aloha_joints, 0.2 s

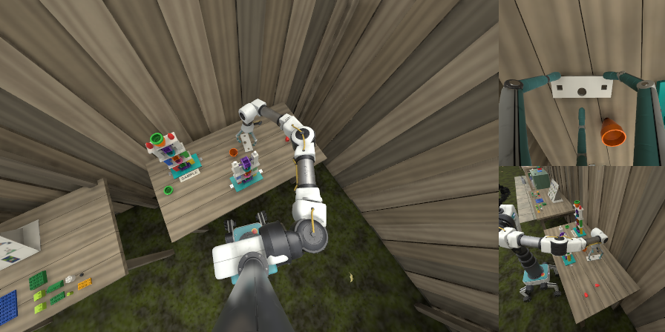R joints 92 24 -109 53 -80 72 56, 700 -146 43, 0 0 -100, -88 47 0, 98, tips 0 -56 199, 48 28 200, -48 28 199. Torso joints 284. Base. Camera 114 -20 1082, 35 -8 -93, -23 -97 0
[1.611, 0.417, -1.911, 0.919, -1.389, 1.256, 0.973, 0.56, 0.000, -0.056, 0.199, 0.048, 0.028, 0.200, -0.048, 0.028, 0.199, 0.284, 0.000, 0.000, 0.000]

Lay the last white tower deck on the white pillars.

[1.607, 0.417, -1.912, 0.919, -1.391, 1.251, 0.974, 0.57, 0.000, -0.056, 0.199, 0.048, 0.028, 0.199, -0.049, 0.028, 0.199, 0.284, 0.000, 0.000, 0.000]
